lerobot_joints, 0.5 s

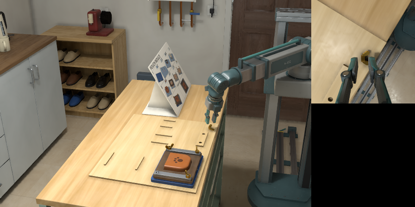R joints 43 86 53 52 -16 -92 -74, 405 -416 62, -25 -14 -96, -51 86 1, 21. Torso joints 676. Base. Camera 2163 -218 996, -87 -23 -43, -25 97 -2
{"j1.pos": 43.0, "j2.pos": 86.3, "j3.pos": 53.3, "j4.pos": 51.9, "j5.pos": -16.0, "j6.pos": -91.7, "j7.pos": -73.5, "grip.pos": 22, "t1.pos": 676.1, "forward.pos": 0.0, "left.pos": 0.0, "turn_left.pos": 0.0}

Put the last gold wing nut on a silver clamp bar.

{"j1.pos": 42.5, "j2.pos": 83.9, "j3.pos": 56.0, "j4.pos": 54.6, "j5.pos": -16.9, "j6.pos": -90.1, "j7.pos": -72.6, "grip.pos": 22, "t1.pos": 676.2, "forward.pos": 0.1, "left.pos": 0.0, "turn_left.pos": 0.0}
